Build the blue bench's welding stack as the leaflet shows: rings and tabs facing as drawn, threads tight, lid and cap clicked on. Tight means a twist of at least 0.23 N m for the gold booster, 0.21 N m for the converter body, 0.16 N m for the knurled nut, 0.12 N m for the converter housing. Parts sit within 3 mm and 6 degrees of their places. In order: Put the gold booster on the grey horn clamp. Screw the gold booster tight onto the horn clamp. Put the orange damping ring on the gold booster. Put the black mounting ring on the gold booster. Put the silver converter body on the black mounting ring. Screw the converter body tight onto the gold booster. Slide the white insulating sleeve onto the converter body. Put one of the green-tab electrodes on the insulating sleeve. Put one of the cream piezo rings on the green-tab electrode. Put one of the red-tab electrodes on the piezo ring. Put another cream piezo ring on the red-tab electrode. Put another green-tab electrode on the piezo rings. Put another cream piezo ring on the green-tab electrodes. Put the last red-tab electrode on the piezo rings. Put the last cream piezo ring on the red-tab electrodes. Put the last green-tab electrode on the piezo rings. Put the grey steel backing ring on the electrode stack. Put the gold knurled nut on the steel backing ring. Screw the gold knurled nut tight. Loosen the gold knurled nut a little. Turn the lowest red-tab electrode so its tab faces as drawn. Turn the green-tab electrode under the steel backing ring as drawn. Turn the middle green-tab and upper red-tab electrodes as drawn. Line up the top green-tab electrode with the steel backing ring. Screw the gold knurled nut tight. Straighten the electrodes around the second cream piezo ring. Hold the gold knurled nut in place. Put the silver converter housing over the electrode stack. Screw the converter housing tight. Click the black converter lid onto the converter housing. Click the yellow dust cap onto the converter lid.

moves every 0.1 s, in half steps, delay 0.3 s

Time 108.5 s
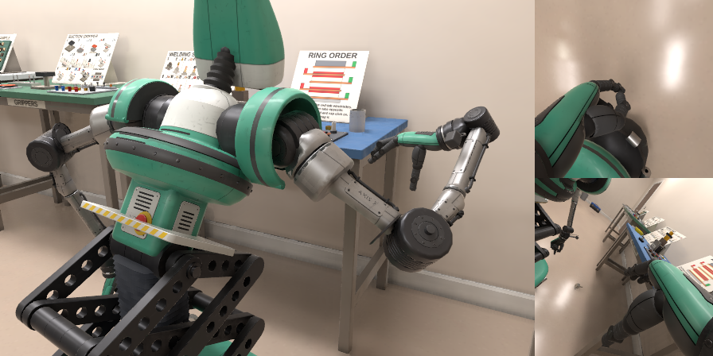C517 R579572500466590526428457555096t515488623i521606624m504606625r487607622l472604602e569580424 L394696545563577503575437521000t533422595i529390621m505460564r491462558l478462554e358564534

B515500500
B520500500
B526500500
B530500500
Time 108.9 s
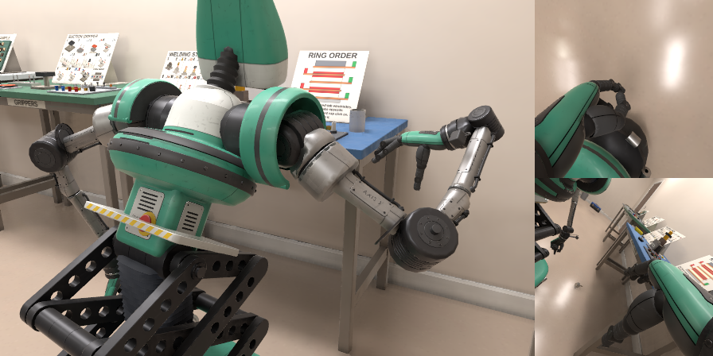C517 R580571501467591526428458555096t515488623i521606624m504606625r487607622l472604602e570580425 L396696546564577503575437521000t533422595i529390621m505460564r491462558l478462554e359564535

B534500500
B537501500
B541501500
B543500500
